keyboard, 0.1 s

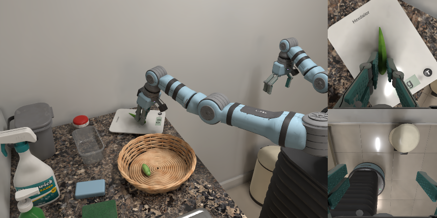R 563 660 1179, 0 100 0, 91 0 42, 120. L -92 641 912, -28 93 22, 61 0 79, 15. Camera 686, 0 55 84, 100 0 0

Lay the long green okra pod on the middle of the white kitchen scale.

L> z24
